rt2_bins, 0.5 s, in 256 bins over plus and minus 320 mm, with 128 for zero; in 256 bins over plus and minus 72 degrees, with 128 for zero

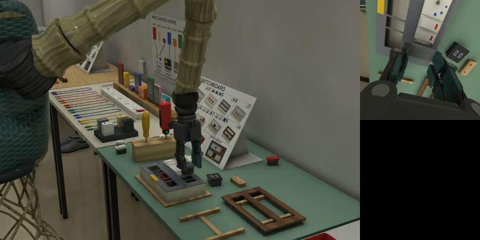R 558 -303 111, -1 -8 -100, 98 -19 0, 44. Base. Camera -430 -1473 789, 60 73 -32, 77 -64 -2

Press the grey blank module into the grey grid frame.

0 128 128 127 128 128 128 177 128 128 128
